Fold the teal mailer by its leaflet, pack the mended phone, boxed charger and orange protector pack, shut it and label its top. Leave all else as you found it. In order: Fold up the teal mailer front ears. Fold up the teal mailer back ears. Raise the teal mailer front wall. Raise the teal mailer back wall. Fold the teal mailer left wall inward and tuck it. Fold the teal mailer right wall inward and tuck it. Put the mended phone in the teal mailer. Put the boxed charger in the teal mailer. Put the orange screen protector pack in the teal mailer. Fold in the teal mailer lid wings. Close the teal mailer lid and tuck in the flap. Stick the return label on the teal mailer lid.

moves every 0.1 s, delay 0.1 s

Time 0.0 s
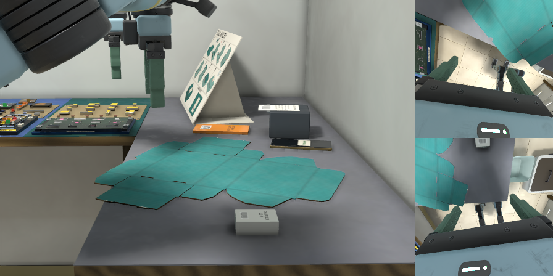C515 R478538463500600500518500402110e461502390 L446542567501600500518500402110e372499586

hold
R500497500e504506501 L500497500
R499490500e509512504 L499489500e498487497
R499482500e510512508 L499481500e497477495
R499476499e508507510 L500475499e497473495
R500474500e505502512 L500474500e498473495
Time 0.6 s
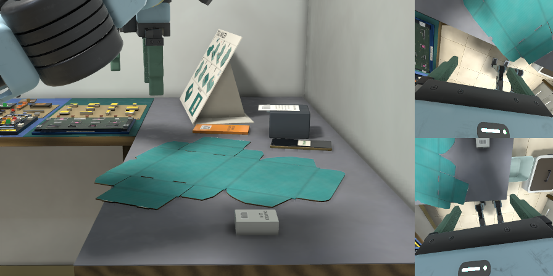C515 R478531463501600500518500402110e464506393 L446534567501600500518500402110e371491584

R500477500e501494509 L500477500e498475496
R501481500e499487504 L500481500500500500500e499477497
R501486500e498484501 L501486500e500479498
Re499490500 Le501487499
hold
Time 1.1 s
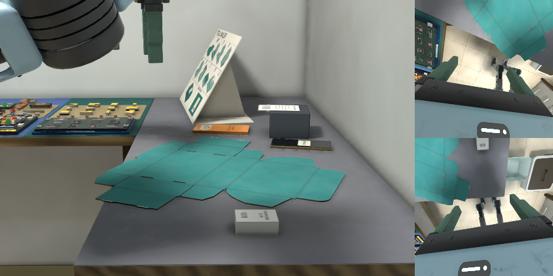C515 R478521463501600500518500402110e464501395 L446525567501600500518500402110e370480582

hold
hold
L500499500500500500500
R499500500500500500496 L500500500499500500493
R495506498500501500500e500498494 L497505501496497497500
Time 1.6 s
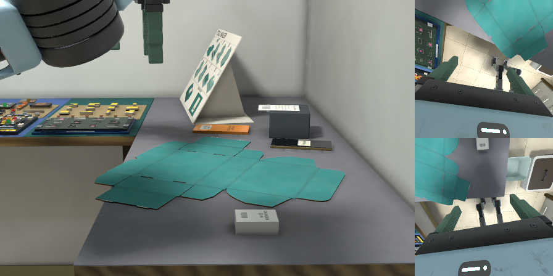C515 R478522463501600500518500402109e464501395 L446526567501600500518500402109e371479582

R490513496500502500492e500498486 L494511502491494494484
R482522492500503500500e498493477 L493518499484492490500
R476530489500504500490e496490472 L494524493478490488484
R473535487500505500500e498498474 L497525485475490488500
R471536487500505501491e501508479 L501523477475492489484
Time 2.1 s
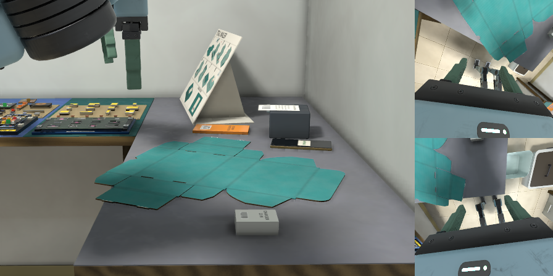C515 R468535458501600500512500401088e463498383 L443536564521593470529465411073e358503594

R471538487500505501500 L504521471476495490500
R471539486500506501490 L506518466478497492497
R471538486500506501500 L506514463480500494500
R471537486500505500493 L506512461483503496500
R473534488500504500500 L505511460487506497500
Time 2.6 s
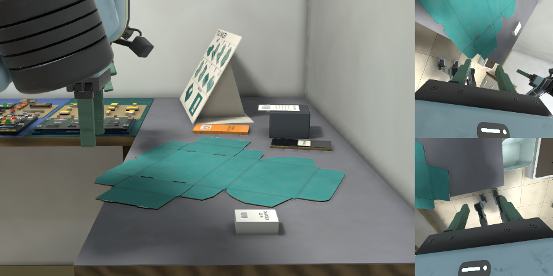C515 R454554451500600500502500400063e464505376 L446544548533573440526432432055e355526597

R476530490500504501500 L504511461491508498500
R483522492500503501500 L502512464496510499500
R490513494499502500500 L501513468500511500500
R495506498 L500515473505512501500
R498502500500500500497 L499518481510512501500
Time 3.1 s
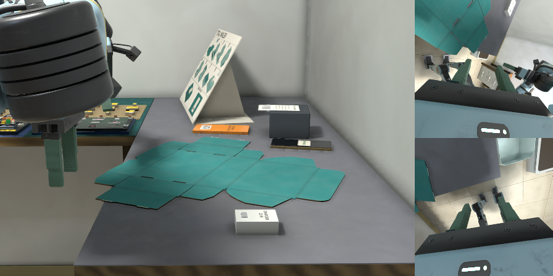C515 R444566447500600500497500400062e465512373 L448551529523566429514425435055e361509595

R500500500500500500497 L499520490515512502500
L499521499519511502500
L500520510524510502500
L501519521527509503500
L502515533530507503500
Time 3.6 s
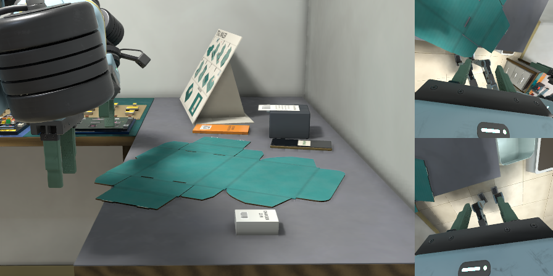C515 R444566447500600499497499400059e465512373 L447562528507588453501453412055e377490587

L503509541532504503500e518468474
L503503539528502503500e513479481
L502499531521501502500e509491490
L501498519512500501500e503496496
Le502499498
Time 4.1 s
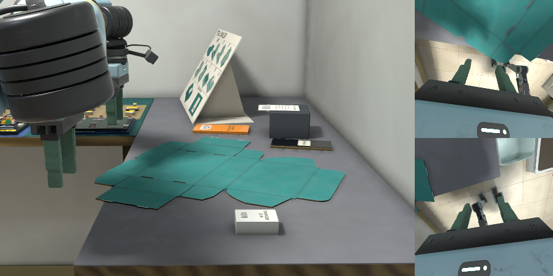C515 R444566447500600499497500400059e465512373 L448565546500600498496498400055e386477577

L500500501501500501500
hold
L500500500500500500500
L500499500
L499499502500499499500
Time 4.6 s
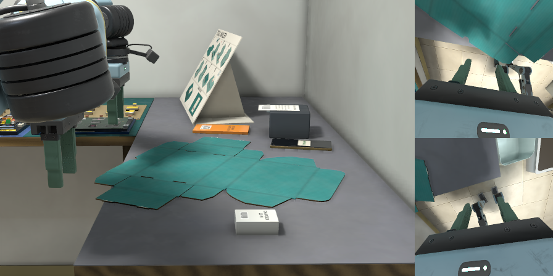C515 R444566447500600499497499400059e465512373 L448565547500600500497500400055e386476577

L499498505
L498497509500498499500
L497495512501496499500
L495494514501495499500
L494494516501495499500
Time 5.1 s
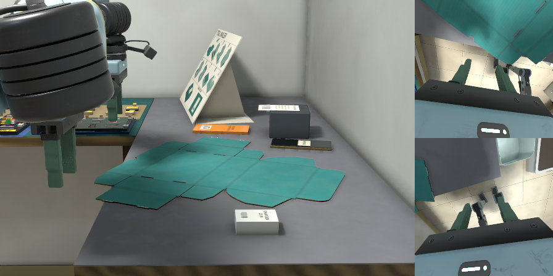C515 R444566447500600500497500400059e465512373 L447563551501600501501501400055e383477578

L493494518500494499500
L492494520500494498500e481502505
L491494521500493498500
L489494521500493498500
L488495521499492499500
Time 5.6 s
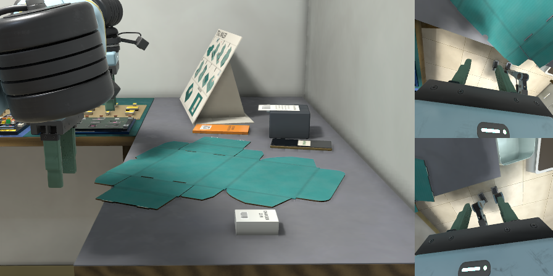C515 R444566447500600500497500400059e465512373 L442559563505600501514500401055e370479582

L487497521499492499500
L486498520499492498500
L486500518498492498500e476516509
L486502515496493499500e477520510
L487504513496494499500e479522510
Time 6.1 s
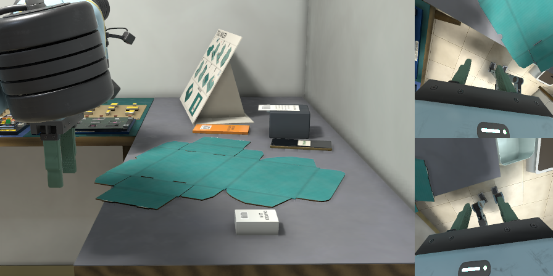C515 R444566447500600500497500400059e465512373 L435559573508600497529495404055e356487587

L488506511496494499500e481524509
L489508507495495500500e484526509
L491510504495496500500e487528509
L493511500495497500500e489528508
L495512497494498500500e492531508
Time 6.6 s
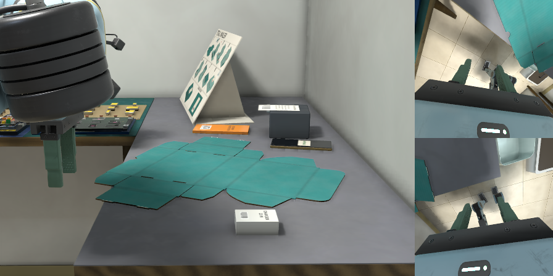C515 R444566447500600500497500400059e465512373 L430563576510599489536486408055e349499591

L498512494494499500500e498530507
L502512491495500500500e502531507
L504512488496502501500e506531507
L506510486496504501500e510528506
L508509484497504501500e513525505
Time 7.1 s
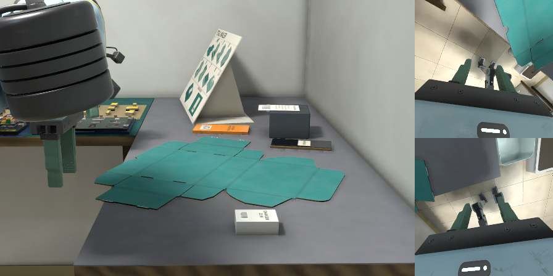C515 R444566447500600500497500400059e465511373 L430569572510597479536477409055e348515595

L509508483497505501500e516522504
L510506482498506500500
L512504482499507500500
L512502482501507501500e525516502
L512500482502507501500e525509501
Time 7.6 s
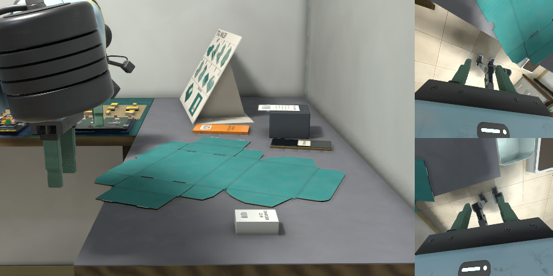C515 R444566447500600499497499400059e465512373 L435573562506597475526474407055e357527597

L512498483502507500500e524503500
L511498484503507500500e524503499
Re499497499 L511496486504507500500e524501498
L511495487505507500500e525499497
L510494488505507500500e525497496
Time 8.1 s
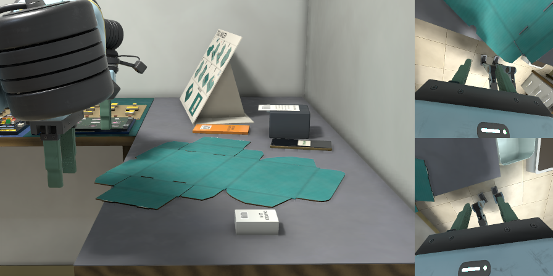C515 R444566447500600500497500400059e465511373 L441572554502598480513480403055e371530597

L509494489505506500500e523495496
L508494491506505500500e519494497
L507493493506505500500e518492496
L507493494505505500500e516493496
L506494495505504500500e513493497
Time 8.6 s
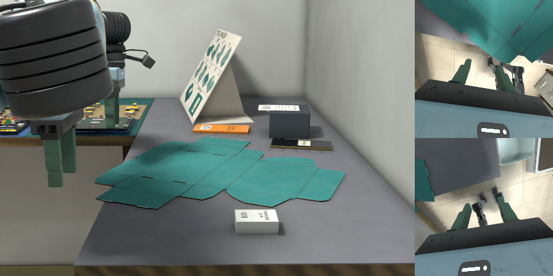C515 R444566447500600500497500400059e465511373 L446568549500600490503490400055e382527595

L504495496505503500500e511493497
L504495497504503499500e509493497
L503496498504502499500e508494497
L503497499503501500500e506495498
L502497499502501500500
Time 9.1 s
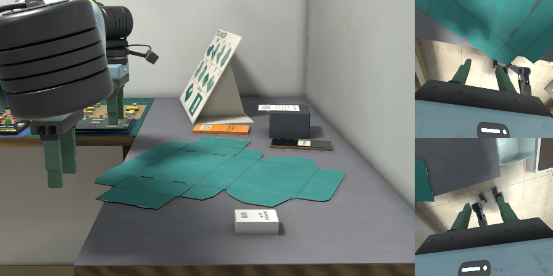C515 R444566447500600499497499400059e465511373 L448566547500600499497499400055e388523593

hold
hold
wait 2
B500503499
B500506497
L500500501 B500509495
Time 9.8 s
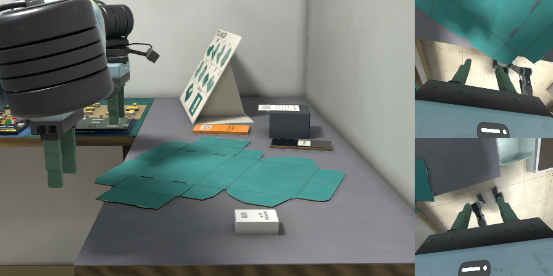C515 R444566447500600500497500400059e465511373 L449565547500600500497500400055e389523593

B501513493
B501516491
B501519490
B501521489
B501524487
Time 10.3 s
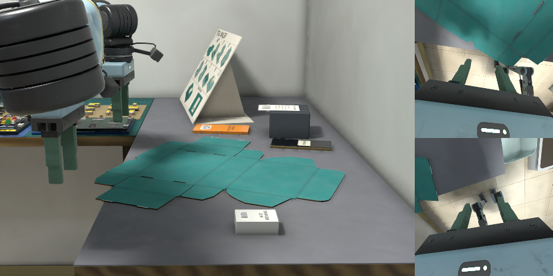C515 R443566452500600500494500400059e462511377 L450565552500600500494500400055e392523600

B501527485
B501529484
B501531484
B501533483
B502535481
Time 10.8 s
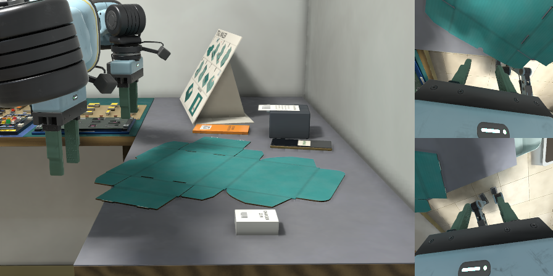C515 R441566462500600500488500401059e456511386 L454565561500600500488500401055e399523612

B502536480
B502537480
B502538480
B502539479
B502539479
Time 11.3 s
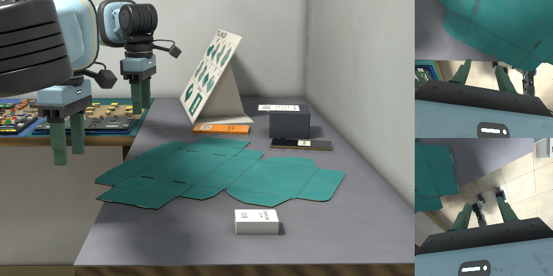C515 R440566475500600500481500402059e449511399 L460565573500600500481500402055e408523628

B502539479
B502539479
B502539479
B501538479
B501537480
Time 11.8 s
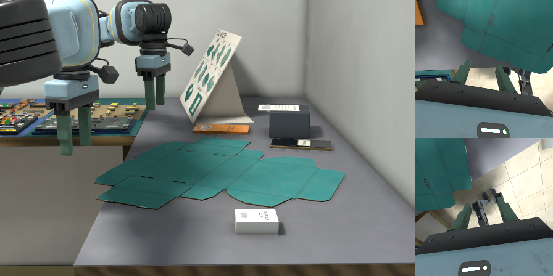C515 R439566489500600500473500404059e443511412 L468565585500600500473500404055e420523644

B502536481
B502534482
B502532483
B501530484
B501528485
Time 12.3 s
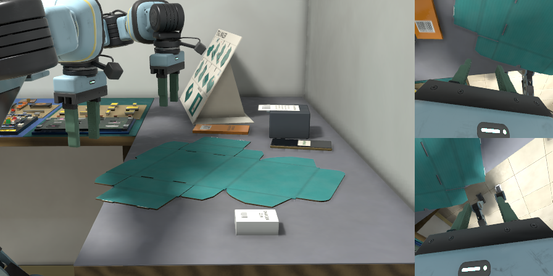C515 R440566504500600499466499406059e437511428 L476565597500600500466500406055e434523660

B501526486
B501523487
B501520489
B501517491
B500515492
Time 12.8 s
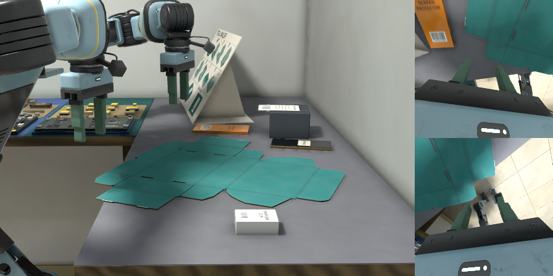C515 R441566512500600499461499408059e435511436 L481565604500600500461500408055e442523669

B500511494
B500508496
R500500499501500500500 B500505498
hold
hold
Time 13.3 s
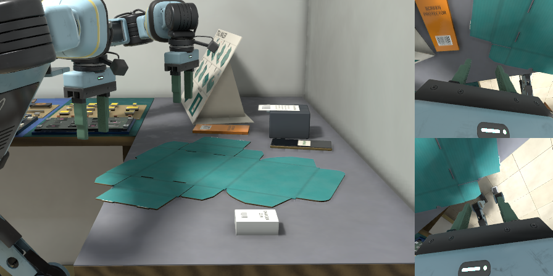C515 R442566515500600500460500408059e433511438 L483565606500600500460500408055e445523671

hold
R500508499500500500491 L500508499500500500490
R500517499500500500470 L499518499500500500470
R500528499 L498529499
R500535498500499500468 L498537499500500500469
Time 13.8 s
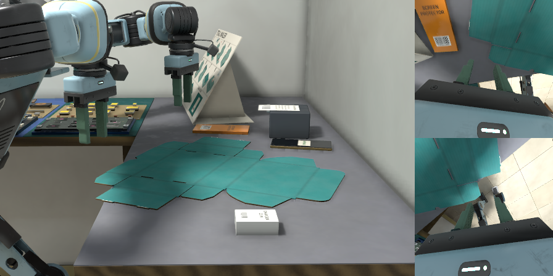C515 R441569515500600500460500408040e434513438 L483569606500600500460500408038e445524671

R499540497 L498541498
R499540498500500500485 L498540498500499500489
R500534498e501517501 L498533498
R500526499 L499524499e500505500
R500518499 L500517500
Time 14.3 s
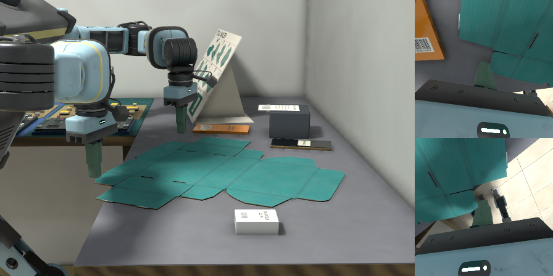C515 R441591514500600500460500408000e435526437 L482590605500600500461500408000e444531671

R500513500 L500512500
R500507500
L499505500
hold
R500500500
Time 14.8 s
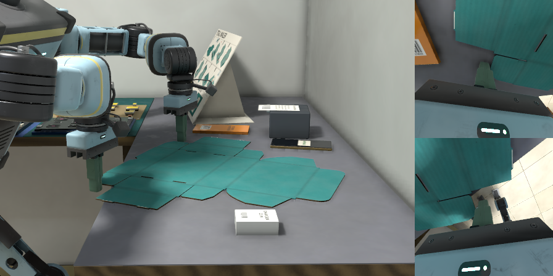C515 R441595514500600500460500408000e435528438 L482593605500600500461500408000e444532671

R500500501 L499505499
R502499504 L498504496
R504499508 L497503493
R504499508 L495502490
R504499506 L495502490
R503496504500500499500 L496499492
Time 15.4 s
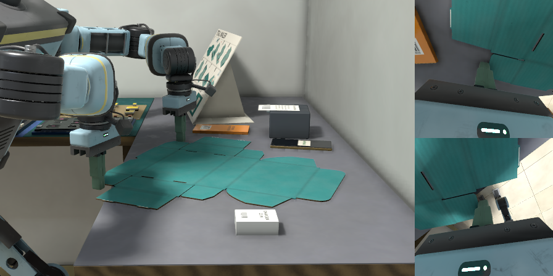C515 R442595517499600500460500408000e436528440 L481593604501600502461502408000e446532670

R503493504 L496494492
R503487506 L496486492
R504481509 L496481490
R505478512 L494479487
R505479512 L494480486
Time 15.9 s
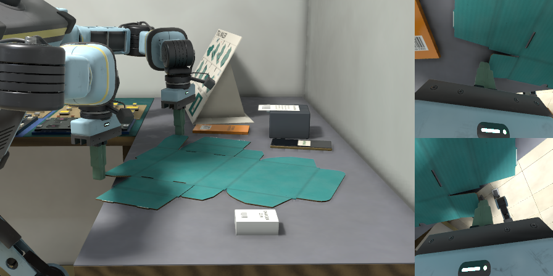C515 R443588518499600498461498408000e437525441 L481587602501600502461502408000e446531670

R501488503 L498489495
R496501492 L503502507
R495515487503500499500 L505516512496500501500
R496523490506500498500e487514480 L504524509494500502500
R499520498507500497500 L501521502493500503500
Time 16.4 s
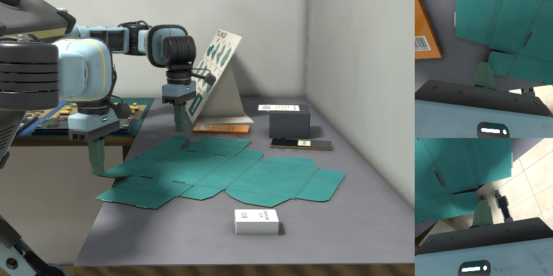C515 R442588516501600502460502408000e436524439 L481587604499600498461498408000e445530671

R502511504506500497500 L498512496494500503500
R502504504 L498504496496500501500
L499501498
hold
hold
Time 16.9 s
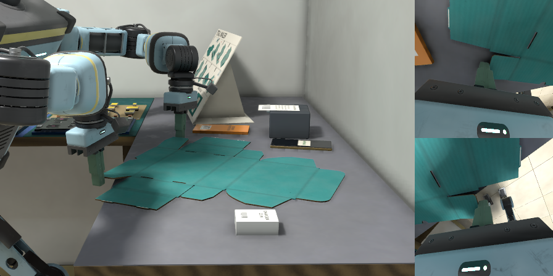C515 R442593516504600509461510409000e433529435 L481592603497599491461490408000e442532673

R501495503504500498500 L498495495496500502500
R503490505508500496500 L496490491493500504500
R504484509509500496500 L494484487491501504500e499493501
R506481513509500496500 L493481484491501504500
R508479518509500496500 L491481479491500504500
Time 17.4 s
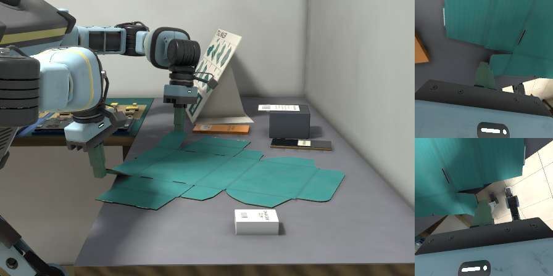C515 R444586520509597521462523410000e430528432 L480585600492598480462478410000e441530674

R510481522509500496500 L489483475491500505500
R512485526508500497500 L488486473491500504500
R513490529507500497500e512499517 L487490472493500503500
R513498530505500498500e514501520 L487498470495500502500
R513506529503500499500 L487505470497500501500
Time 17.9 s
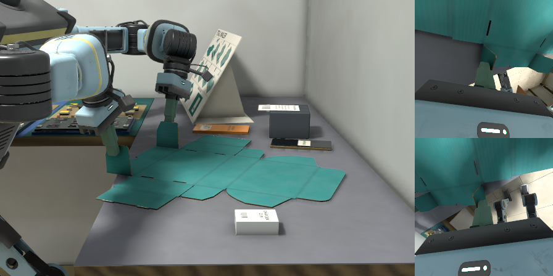C515 R450580534514593533463536414000e435527438 L473579585486593467463464414000e446530670

R512514526 L488513473498500501500
R510519522 L490518478
R507520516500500499500 L493519484
R504519510 L495518489
R502515506 L497515494
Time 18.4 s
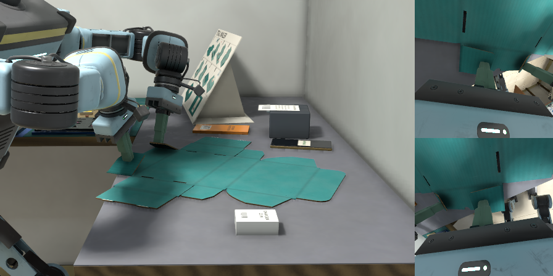C515 R454588544515593534463537415000e440533447 L469587574485593466464463415000e451534665

R501510503 L498511497
R501505502
hold
hold
R500495499499500501500 L501494502501501500500
R498484496498500501500e501485499 L503484506502501499500e500489502
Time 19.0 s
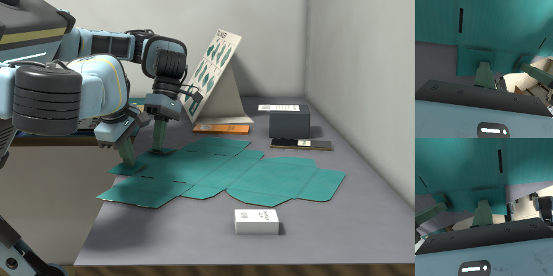C515 R454590545515593534463537415000e441535449 L468590573486593466464463414000e451536664

R495470490496500502500e500474497 L507472513504500498500e499481504
R493462482493500503500e499469495 L510464520507500497500e497480504
R494463472490500505500e495468490 L518463525510500495500
R499469463488500506500 L527469526512500495500
R509483457489500505500 L538483521512500496500
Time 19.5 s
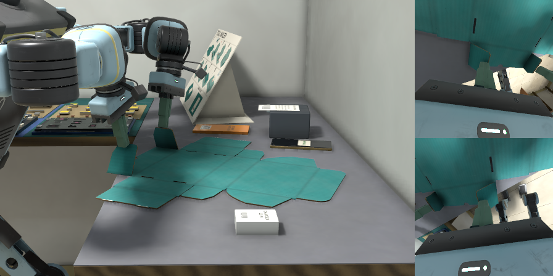C515 R452574535510597522462524411000e439520445 L474574583491597478461476411000e451526665

R519496455491500504500 L546496516510500496500
R526506456493500504500 L550507510508500497500
R530511460494500503500 L550512504506500497500
R533516464495500502500 L549517498505500497500e519502474
R536519468496500502500 L548520494504500498500e520503470
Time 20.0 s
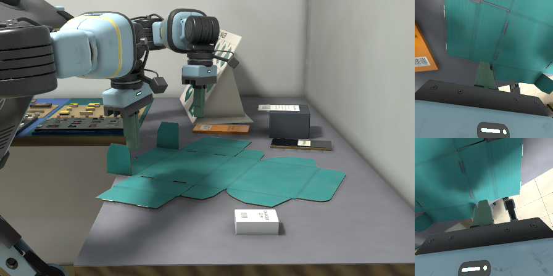C515 R463574514503600508461509409000e434520437 L497573589496600492460491409000e458526658

R537520470496500501500 L547521491503500498500e519506469
R537520472497500501500e502507502 L546523491503500498500e519508465
R535520473497500501500e503506504 L544522491503500498500e517508464
R532519475497500500500 L541522492502500498500e515508464
R523520483 L529523494502500499500
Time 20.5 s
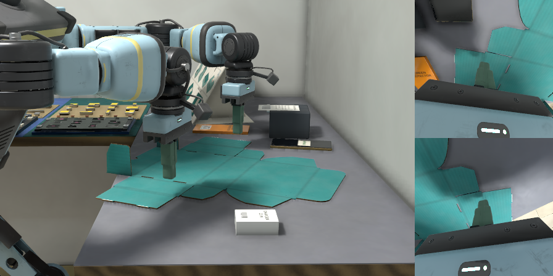C515 R483584499500600502461502408000e434524437 L522583586499600498460498408000e468528640

R513518491499500500500 L517521496
R505517496 L507518498
R501513499 L502514500
R500507500 L500507500
L500505500
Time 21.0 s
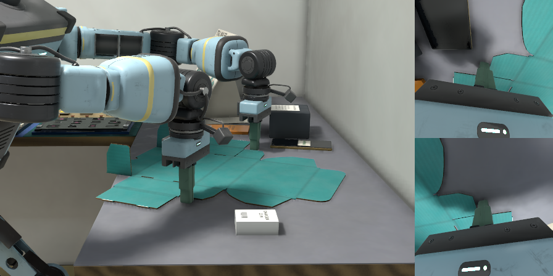C515 R489594493500600500461500408000e436529439 L530593584499600500460500408000e471533631

hold
hold
R501503504 L500504497
R502503507 L499503494
R503502510 L498502491
R504502510 L497502491
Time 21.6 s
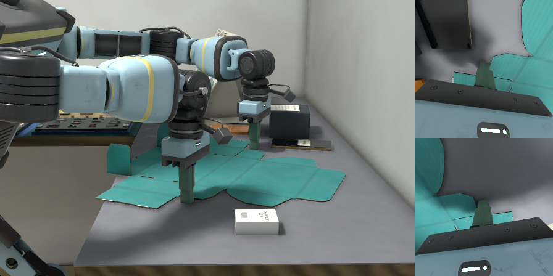C515 R490594494500600500460499408000e436529440 L530593584500600500461500408000e471533631

R503499507 L498499493
R502494507 L498494494499501500500
R503486508 L497486493
R503480510 L496481491
R504478513 L495479487
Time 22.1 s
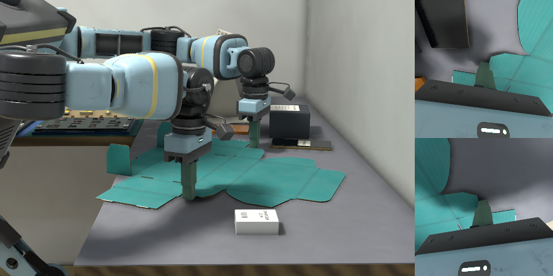C515 R491591495499600498460498408000e437528441 L530590583501600501461501408000e471532631

R504479513 L495481487
R500488505e499491499 L498489495
R495501493502500499500 L503501506
R494515488503500498500 L506516512497500502500e497505507
R496524491505500497500 L504525510494500503500
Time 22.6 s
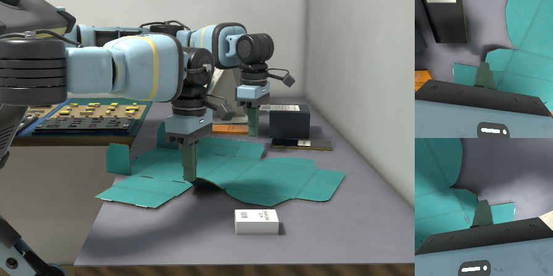C515 R491584497500600500460500408000e437524441 L529583581500600500460500408000e471529631

R499521498507500498500 L501522502493500503500
R503511504507500497500 L498511495493500502500
R504500507507500497500 L497499492493500503500
R503491508508500496500 L497491493492500504500
R504484511509500496500 L495485489491500504500
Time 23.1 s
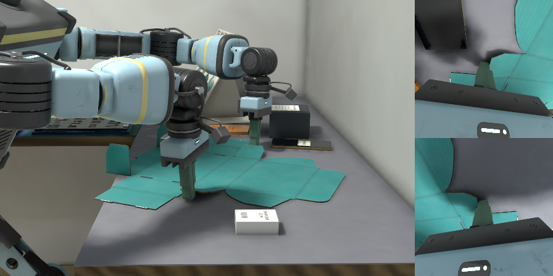C515 R491592496505599511460512409000e433530436 L530590582495599489461488409000e470533633

R506481515509500496500 L493482486491500504500
R508480520509499496500 L491480480491500504500
R510482524509499496500e504496505 L489482476492500504500
R512486527508500497500 L488486473492500504500
R513490529507500497500 L487490471493500503500
